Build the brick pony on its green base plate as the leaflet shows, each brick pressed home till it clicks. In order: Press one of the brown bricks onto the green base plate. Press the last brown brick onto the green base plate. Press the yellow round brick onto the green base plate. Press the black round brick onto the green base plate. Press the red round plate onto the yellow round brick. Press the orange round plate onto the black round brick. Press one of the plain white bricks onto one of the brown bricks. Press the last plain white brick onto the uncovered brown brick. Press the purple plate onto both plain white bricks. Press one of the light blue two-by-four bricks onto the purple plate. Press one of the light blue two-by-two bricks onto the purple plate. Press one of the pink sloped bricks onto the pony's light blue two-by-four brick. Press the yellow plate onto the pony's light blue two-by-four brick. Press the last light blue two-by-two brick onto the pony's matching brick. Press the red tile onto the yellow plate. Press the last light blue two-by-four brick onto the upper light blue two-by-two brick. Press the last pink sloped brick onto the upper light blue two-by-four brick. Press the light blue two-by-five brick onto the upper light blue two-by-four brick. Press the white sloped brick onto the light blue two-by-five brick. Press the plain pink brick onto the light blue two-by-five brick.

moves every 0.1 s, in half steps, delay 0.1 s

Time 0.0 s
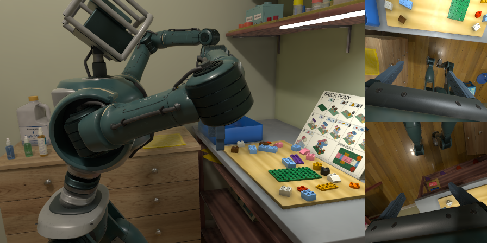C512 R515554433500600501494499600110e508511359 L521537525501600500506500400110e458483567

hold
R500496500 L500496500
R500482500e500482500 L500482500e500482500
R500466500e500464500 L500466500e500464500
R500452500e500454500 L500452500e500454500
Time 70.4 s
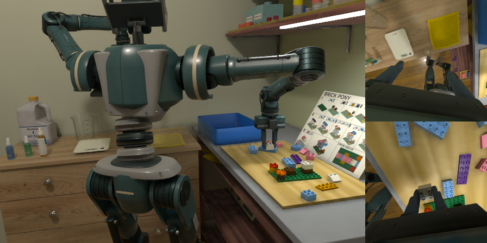C512 R580592530500600500600500506031e586507464 L425514609500600501595500468110e362461567

R530496395
R530500395500496500500
R526508406500496500500
R523518421500496500500
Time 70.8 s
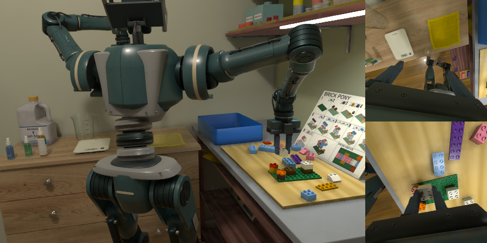C512 R586591508500600500600500509031e576493450 L425514609500600501595500468110e362461567

R516526452
R507526478
R500520496
R500512500
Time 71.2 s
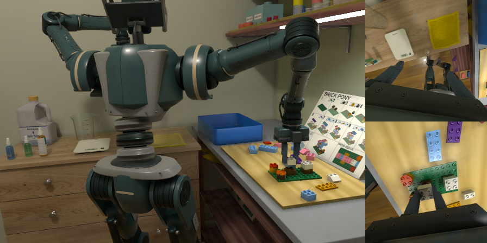C512 R589596499500600500599500510031e573489447 L425514609500600501595500468110e362461567

hold
hold
hold
R502510499500498500500
R503520501
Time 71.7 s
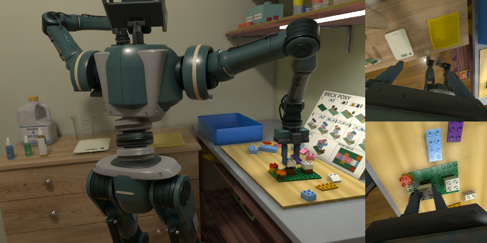C512 R589597499500600500599500510031e574490448 L425514609500600501595500468110e362461567

R503520501
R502514499
hold
R502508499
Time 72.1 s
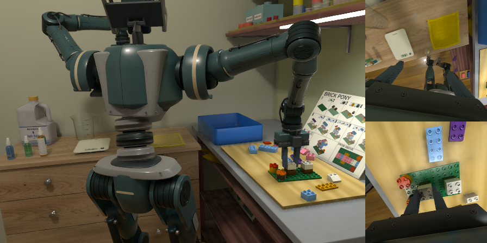C512 R589600500500600500599500511031e575491449 L425514609500600501595500468110e362461567

hold
hold
R502516499
R502522499500500500500
R502526499
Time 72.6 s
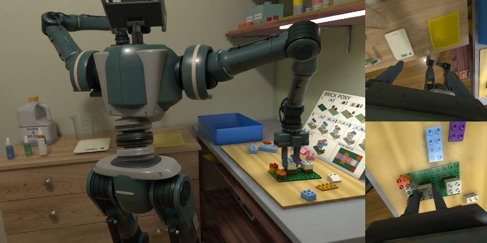C512 R589600500501600500599499511031e576491450 L424514609501600501595500468110e362461567

R500522500
R502512499498500501500
R502504499
R500502500
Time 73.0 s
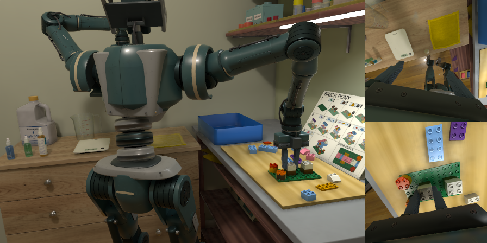C512 R589601499501600500599500511031e576492450 L425514609500600501595500468110e362461567

R500500500
hold
hold
R500502500500500500510
hold
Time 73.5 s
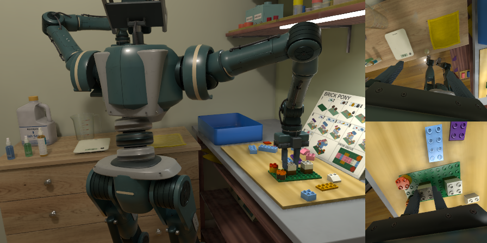C512 R589601500501600499599500511031e576492450 L425514609500600501595500468110e362461567

hold
hold
R500492500
R500478500e488494486
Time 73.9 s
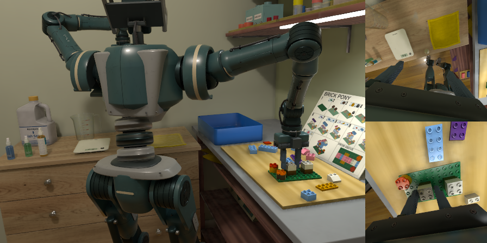C512 R589602500501600499599500511041e576492450 L425514609500600501595500468110e362461567

R505462509500502500500
R514452524500504500500
R525456545500508500500
R537472569500510500500
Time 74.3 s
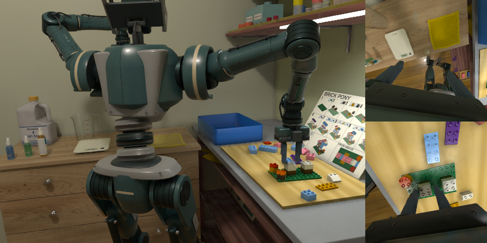C512 R591595502501600499600499510041e574491448 L425514609500600501595500468110e362461567

R544490583500512500500
R549502587500514500500
R549510587500514500500
R546516587500512500500
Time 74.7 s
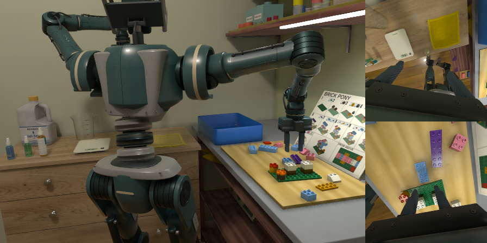C512 R599591518500600499600500501041e581499455 L425514609500600501595500468110e362461567

R542524579502512499500
R536532567502510499500
R526534547502508499500
R514532524
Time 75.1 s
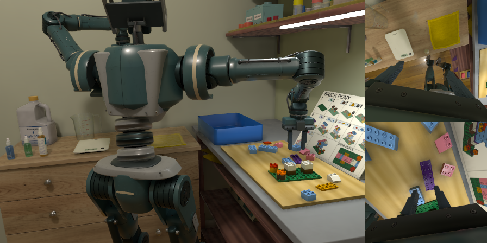C512 R608596534499600500600501492041e588511468 L425514609500600501595500468110e362461567

R505524506
R500514500
R500506500
hold
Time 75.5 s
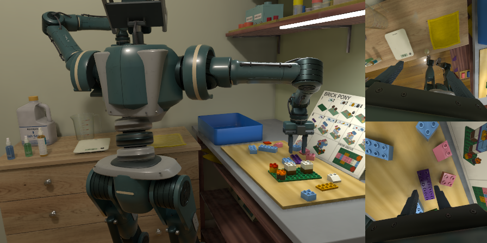C512 R610601537500600500600500490041e589515472 L425514609500600501595500468110e362461567

hold
hold
R502518499
R502534499
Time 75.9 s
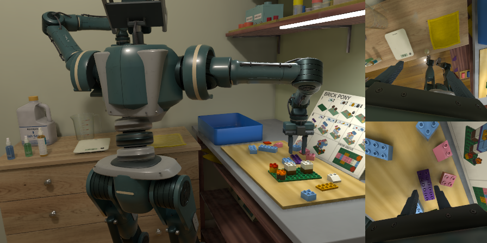C512 R610601537500600501600500490041e589515472 L425514609500600501595500468110e362461567

R502536499
R500526500
R500516500
R500510500
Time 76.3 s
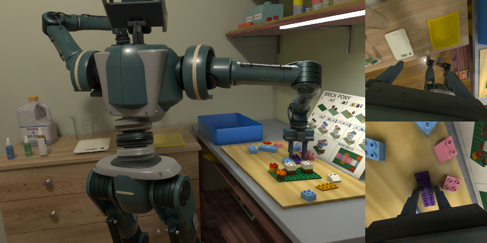C512 R610608537500600500600500490041e589518474 L425514609500600501595500468110e362461567

hold
hold
R500500500500502500460
hold
hold
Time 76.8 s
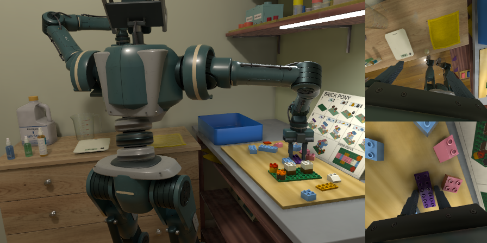C512 R610608537500600500599500490041e589518474 L425514609500600501595500468110e362461567

hold
hold
hold
R500498500
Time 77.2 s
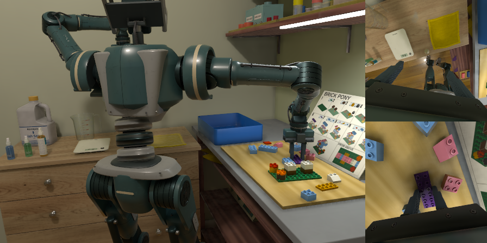C512 R610608537500600500599500490031e589518474 L425514609500600501595500468110e362461567

R500484500
R499466498500504500500
R494456483500524500500
R486454464498548501500
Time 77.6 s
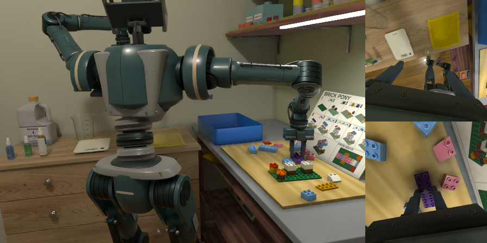C512 R610605537500600500599500489031e589517473 L425514609500600501595500468110e362461567

R481456445500566500500
R476462431500576500500
R472470422500580500500e471444443
R469476421498582501500e467448443
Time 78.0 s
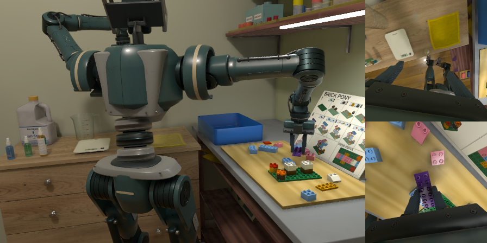C512 R606595525500600501581500442031e584503460 L425514609500600501595500468110e362461567

R471480421498582501500e463450445
R471484421500580500500
R473490429500572500500
R477498438498562501500
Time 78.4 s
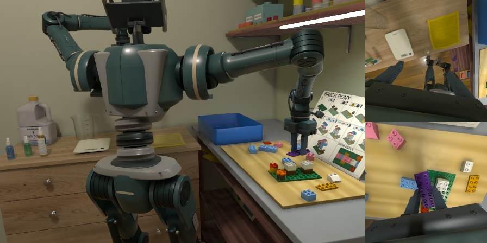C512 R600592508500600501536501407031e576492450 L425514609500600501595500468110e362461567

R485510458498540501500
R493520477500520500500
R496518493500508500500
R500510500
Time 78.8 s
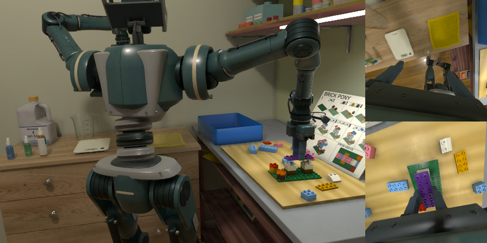C512 R597593500500600500512500401031e574490448 L425514609500600501595500468110e362461567

hold
hold
R500500500
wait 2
R500506500
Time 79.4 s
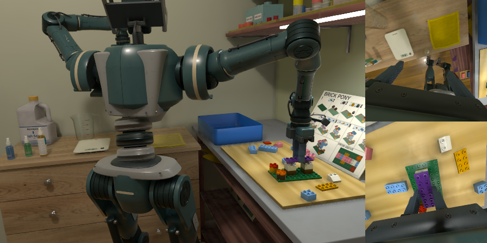C512 R597595500500600500511500401031e575490449 L425514609500600501595500468110e362461567

R502512499
R502512499
R502508499
R500506500
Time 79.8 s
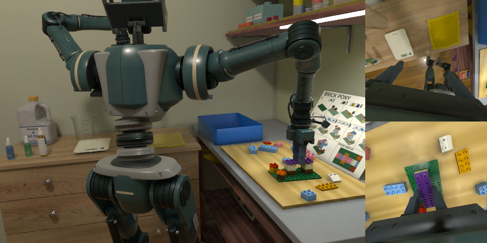C512 R597596500500600500511500401031e575491449 L425514609500600501595500468110e362461567

hold
hold
R500520500
R500532500502500499500
R500538500
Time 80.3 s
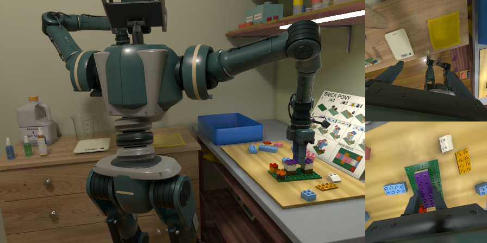C512 R597596500499600501511501401031e575491449 L425514609500600501595500468110e362461567

R499538498
R499518498
R500502500
R500500500498500501500
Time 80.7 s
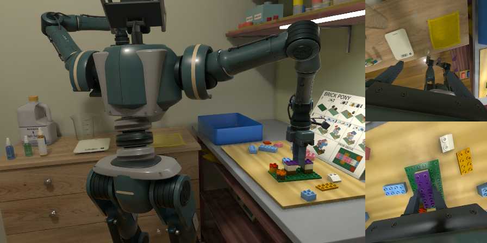C512 R597598500500600502511502401031e576491450 L424514609500600501595500468110e362461567

R500498500
hold
hold
hold
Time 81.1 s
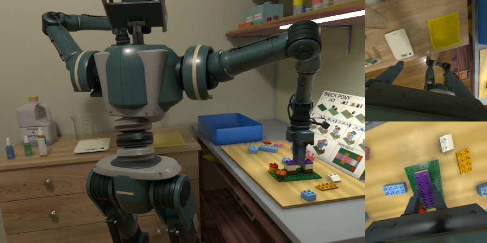C512 R597597500500600501511501401031e576491450 L425514609500600501595500468110e362461567

R500500500500500500510
hold
hold
hold
R500496500
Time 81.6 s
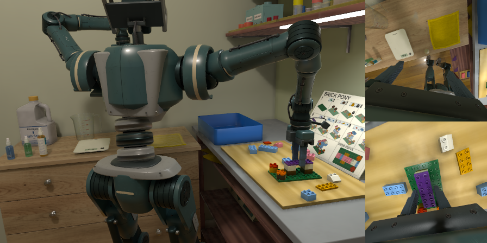C512 R597597500500600501511501401041e576491450 L425514609500600501595500468110e362461567

R500484500e492498488
R499470503500496500500
R500468513500478500500
R499474525500458500500
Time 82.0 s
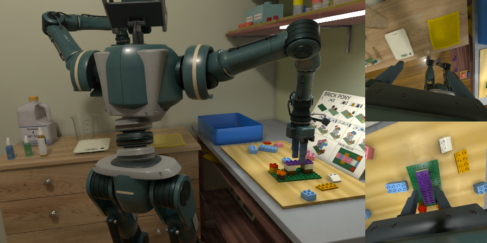C512 R597593501500600501513501401041e574490448 L425514609500600501595500468110e362461567

R499484538500440500500
R500494545501430502500
R498500546501428502500
R498504546500428500500
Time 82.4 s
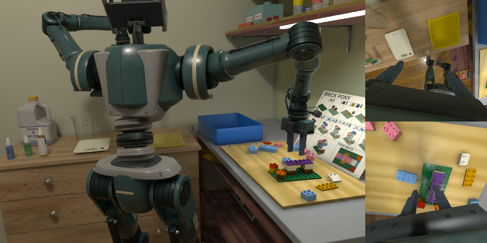C512 R597590509499600501555501416041e576492450 L425514609500600501595500468110e362461567

R499508547500426500500
R500512545500426500500
R499518543500426500500
R499522538500428500500
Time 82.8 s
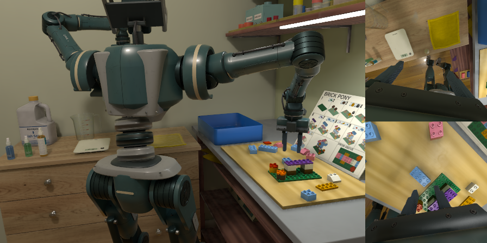C512 R597592518500600500590501456041e581497455 L425514609500600501595500468110e362461567

R499528530500434500500
R500530518500446500500
R499528507500466500500
R499524503500482500500
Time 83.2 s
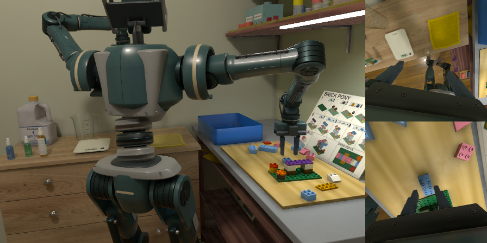C512 R596598524500600500600500498041e584503461 L425514609500600501595500468110e362461567

R500518500
R500510500
hold
hold
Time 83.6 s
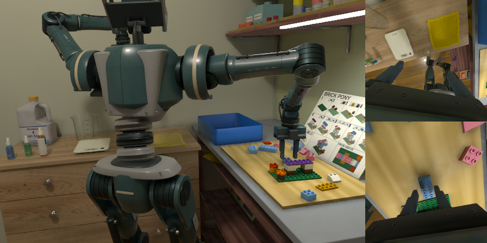C512 R596601524500600500600500503041e585505462 L425514609500600501595500468110e362461567

R500504500
R502524499
R504542498
R502536499
R500516500
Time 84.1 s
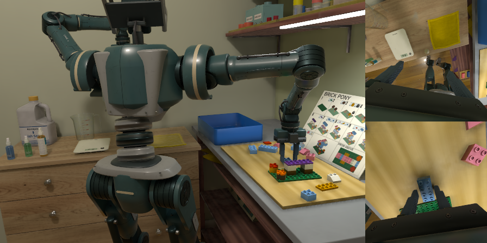C512 R597606524500600500600500503041e586507464 L425514609500600501595500468110e362461567

R500504500
hold
hold
hold
R500500500500502500460
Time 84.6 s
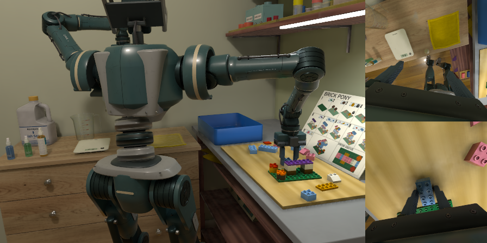C512 R597608524500600500600500503041e586508465 L425514609500600501595500468110e362461567

hold
hold
hold
R500492500
